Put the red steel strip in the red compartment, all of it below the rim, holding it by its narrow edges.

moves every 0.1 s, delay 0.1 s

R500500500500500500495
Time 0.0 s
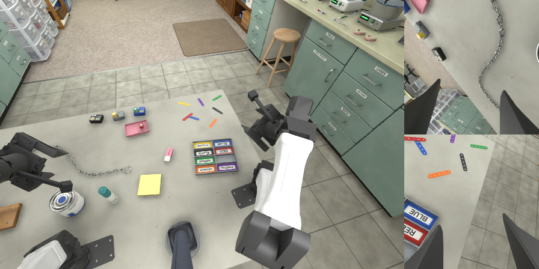C553 R546622362482571568571461559075 L392627319481576562443543429075

R499501505502497497500
R497503512504492491493
R490506520507485486500
R481510528509477481495
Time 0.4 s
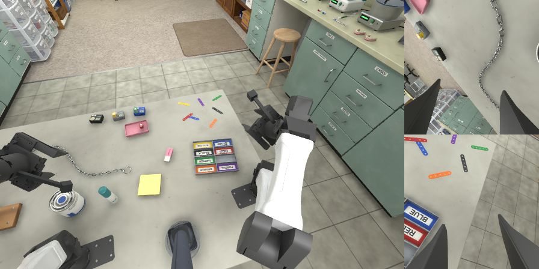C553 R545622363481570568568459561064 L392627319481576562443543429075

R472509535510472479500
R465501541512470478494
R458499543513468477500
R453501543512469478495
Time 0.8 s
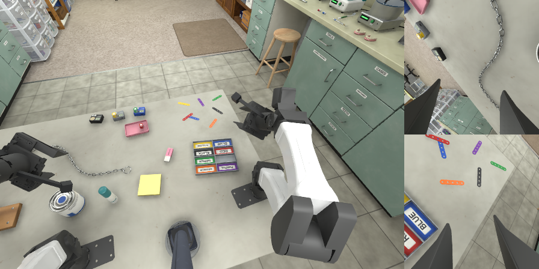C553 R534626369471572563541450576053 L392627319481576562443543429075

R452502542512470478500
R452507541510471479494
R454515537506473479500
R456519533503474478495
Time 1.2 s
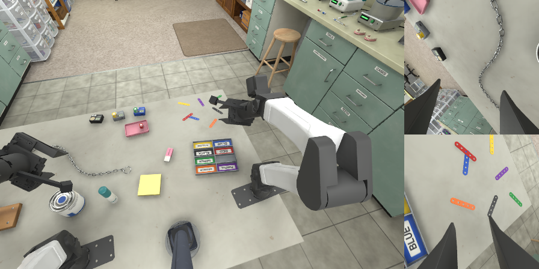C553 R518632377465577553506446584042 L392627319481576562443543429075

R459522527498475477500
R464526518493475476494
R469528511489476475500
R474531504485477474495
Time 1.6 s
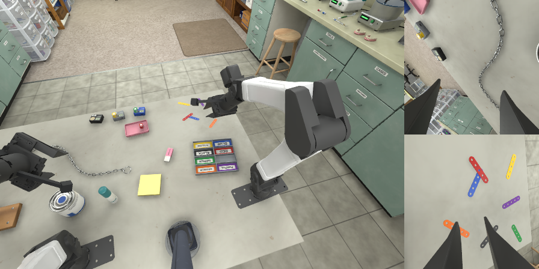C553 R505638385468585541475451583031 L392627319481576562443543429075

R478530500483479474500
R482527498483480475496
R487524497483482476500
R491521496483484478500
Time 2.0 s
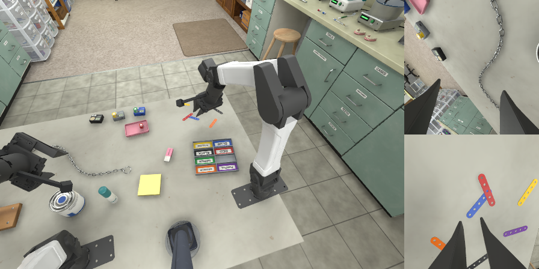C553 R495645390479595524451468581022 L392627319481576562443543429075

R493520495483485479500
R495519494483486480500
R496518493484487481500
R497516494485488482500
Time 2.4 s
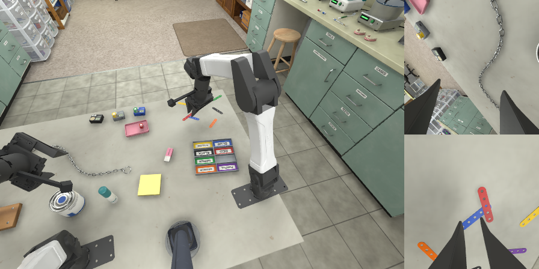C553 R489649393491599511438486577022 L392627319481576562443543429075

R498514495487490484500
R498513497489492487500
R498511499492493490500
R497510501495495493500
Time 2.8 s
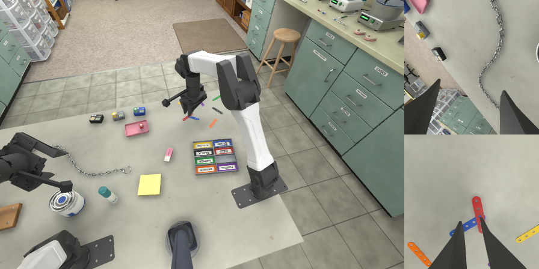C553 R485652395501600502432499573022 L392627319481576562443543429075

R498509501
hold
hold
R502507496498497496500
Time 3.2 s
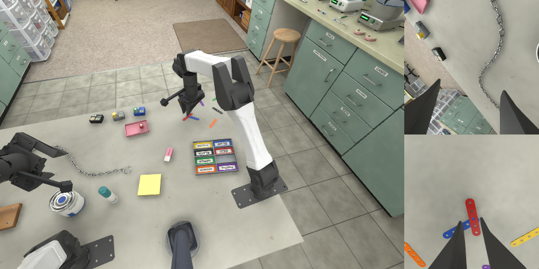C553 R484653396503600500431501572022 L392627319481576562443543429075

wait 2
R501511499498498498500
R500518504498501501500
R500523506497502502500
R500526506497504502500
R500527505
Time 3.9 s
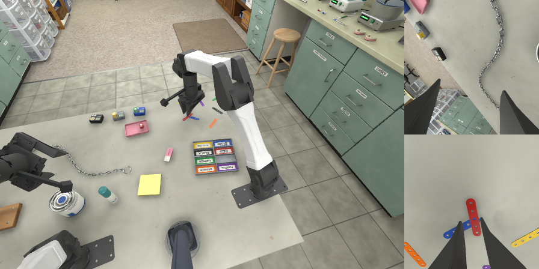C553 R484653397502600500431502572022 L392627319481576562443543429075

R501527503497504502500
R501525501497504501500
R501523501497504501500
R500522501
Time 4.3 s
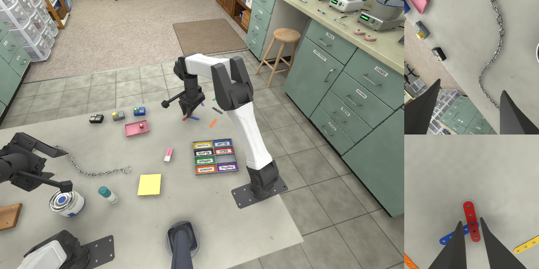C553 R485657397502600499432502573022 L392627319481576562443543429075

R500521500
R501520500496503501500
R502519499
R503520499496503500500
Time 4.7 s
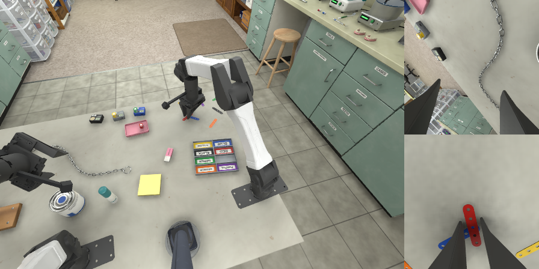C553 R485659397501600499433502574022 L392627319481576562443543429075

R505524498496503498500
R506526498
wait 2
R503513501499502500500
R501505504501501502500
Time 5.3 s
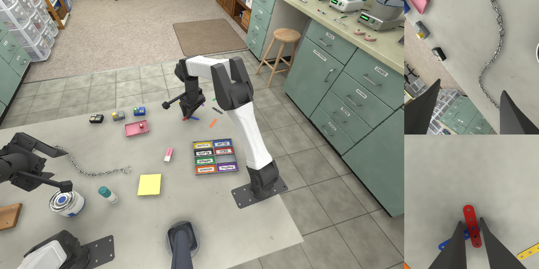C553 R485659397500600498433502574022 L392627319481576562443543429075

R504515501499501500500
R508528498497501497494
R509531497496500496500
R511531495496500495494
R510531495
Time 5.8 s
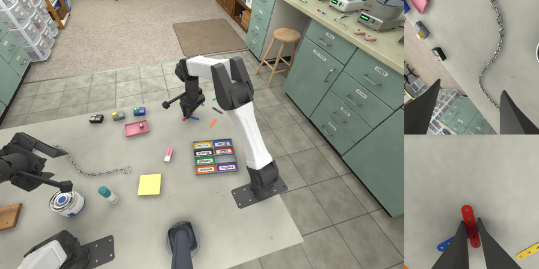C553 R485659398500600498433501574012 L392627319481576562443543429075

R510531495496500495496
hold
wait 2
R511524501505501488500
R512519505513502481500
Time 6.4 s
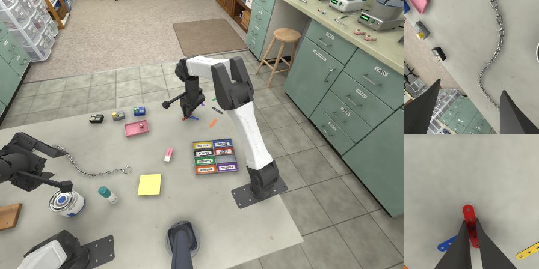C553 R485659398500600498433501574012 L392627319481576562443543429075

R511516505518502476500
R511515505520502474500
R508516503518501478500
R504514502514499484500
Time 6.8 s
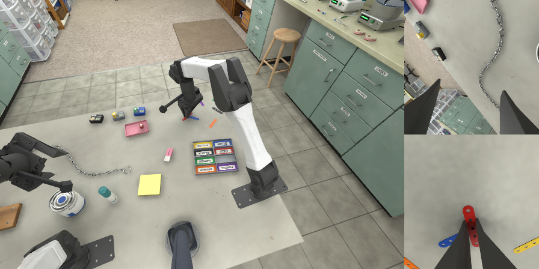C553 R484659397513599510433501574012 L392627319481576562443543429075

R497503507512494496500
R491490513511488506500
R489483515513480513500
R488477515515473517500
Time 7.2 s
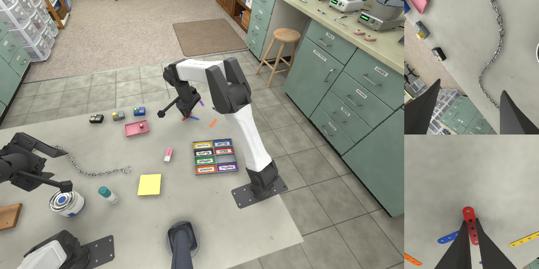C553 R484658398517596520429498571012 L392627319481576562443543429075

R490471511517467519500
R495465507519463518500
R502462503521460516500
R507462497522457513500
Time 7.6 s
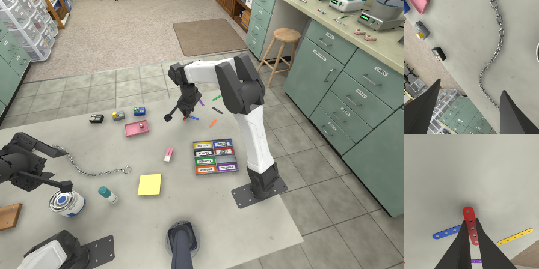C553 R485655397500595531415484550012 L392627319481576562443543429075

R512467490523454509500
R518472482523452504500
R525477474522450499500
R532481466521449494500
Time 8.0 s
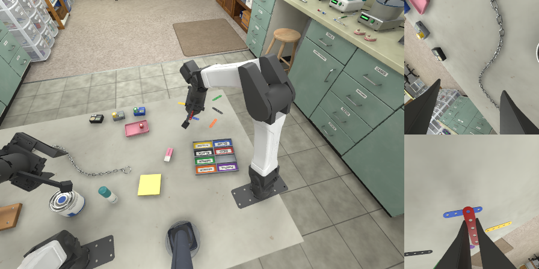C553 R491648391480589542404473512012 L392627319481576562443543429075

R540487454517446488500
R547494442513445483500
R550500438509444479500
R552505437506443476500
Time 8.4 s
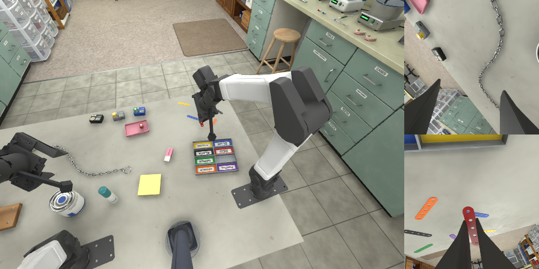C553 R503645377470585543407485465012 L392627319481576562443543429075

R552509437501443473500
R550511437497442472500
R547511439494441472500
R544511444490441473500
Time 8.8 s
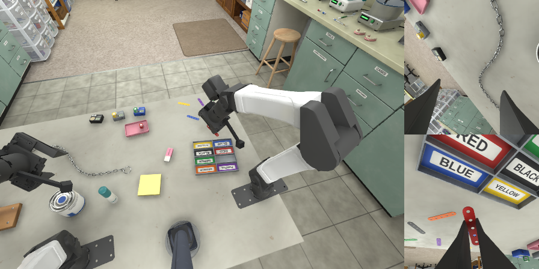C553 R515645362472590534433507426012 L392627319481576562443543429075

R536508455488443476500
R526505467486446480500
R520505478484454485500
R514506486484463489500
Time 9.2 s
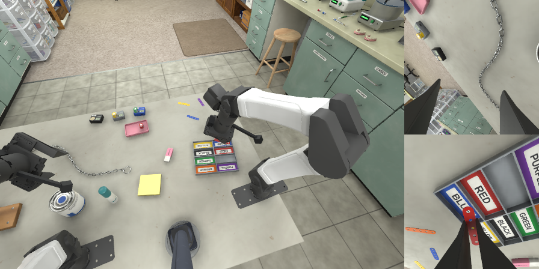C553 R525648352481597515476510403012 L392627319481576562443543429075

R507505494487473493500
R502503499491482496500
hold
R498499501
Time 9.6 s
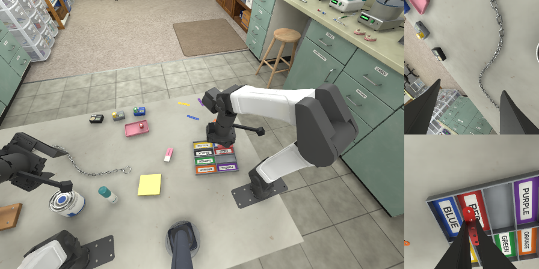C553 R528650350488599500501500400012 L392627319481576562443543429075

R498498501497496501500
hold
hold
R496503501500500500500
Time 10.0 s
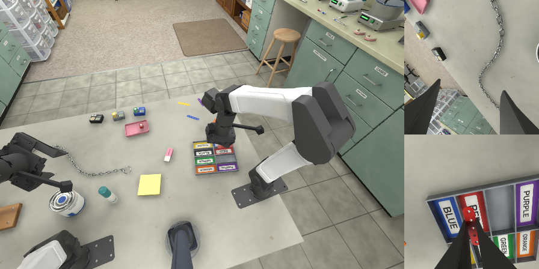C553 R528651350488599498504499400012 L392627319481576562443543429075

R495509502503501499500
R494514502
R495517502
R498520501
R500519501502501498500
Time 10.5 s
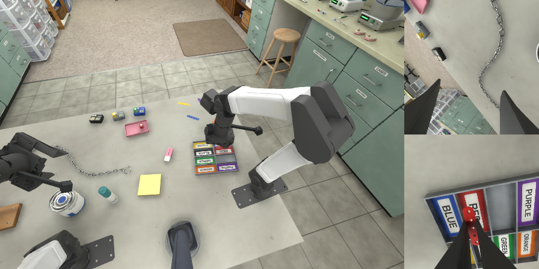C553 R526652350488599499505500400012 L392627319481576562443543429075

R500517501502501498500
R501516500501501497500
R502515499500501497500
R503514498499501497500
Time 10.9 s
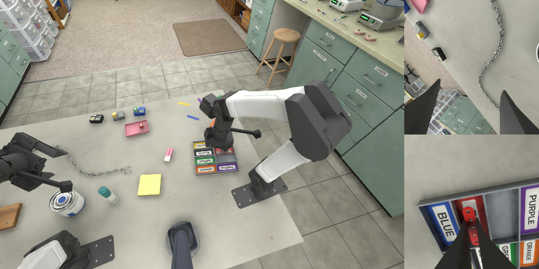C553 R526656349489599499505500400012 L392627319481576562443543429075

R503511497
hold
hold
hold
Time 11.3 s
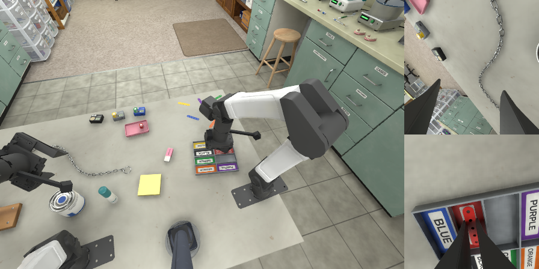C553 R527658349490600498504498400012 L392627319481576562443543429075

R500504502502501499510
R498502504502501500505
R497501505503501500500
R495499507504501501500
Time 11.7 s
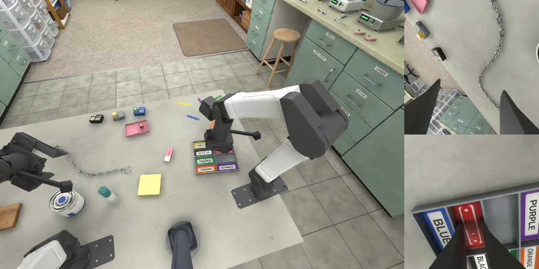C553 R527658349490600498504498400017 L392627319481576562443543429075

R494497508504501502500
R493494509
R498485505503501500500
R503474501503502498500
R503463501507502498500
R502455503512503500503
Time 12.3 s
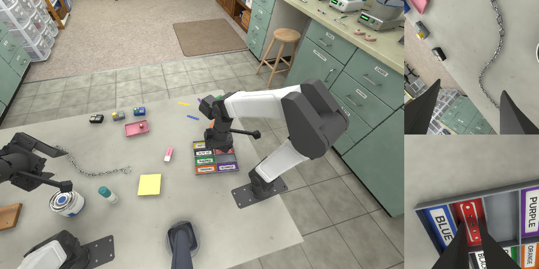C553 R526656349490600499504499400017 L392627319481576562443543429075

R497455509518503504500
R493459515521504507506
R491466519524504509500
R488470522526504511505
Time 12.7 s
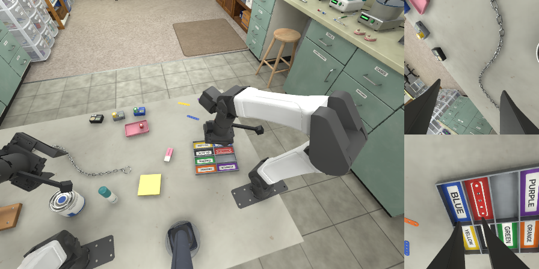C553 R525645351485598514503515401025 L392627319481576562443543429075

R484471526528503513500
R481473528528502515500
R485481523523501512500
R490487518518499508500
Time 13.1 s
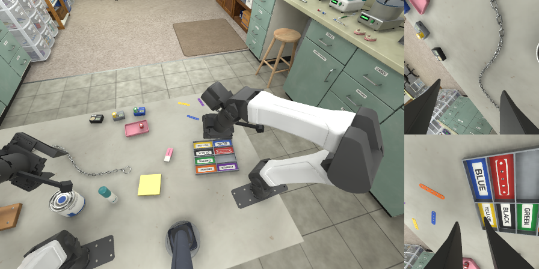C553 R521637357474590536499537407030 L392627319481576562443543429075

R493492513513499504500
hold
hold
hold
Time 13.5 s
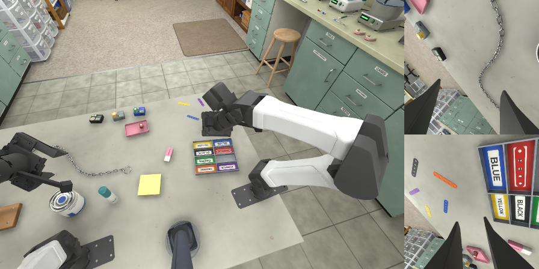C553 R519634359470584544498546411030 L392627319481576562443543429075

hold
hold
hold
hold
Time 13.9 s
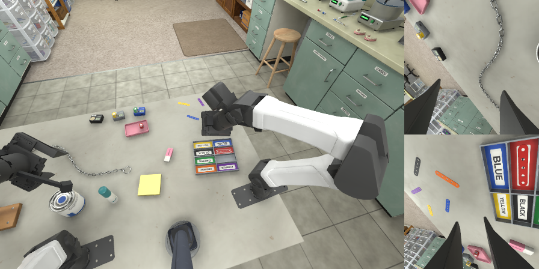C553 R519634360470584545497547412030 L392627319481576562443543429075

hold
hold
hold
hold
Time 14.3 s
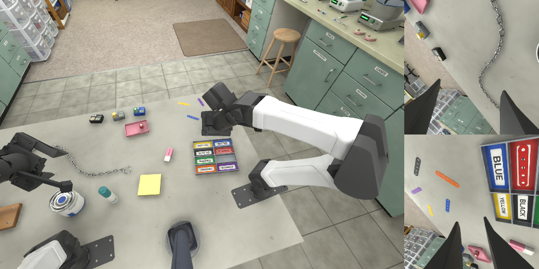C553 R519634360470584545497547412030 L392627319481576562443543429075

done
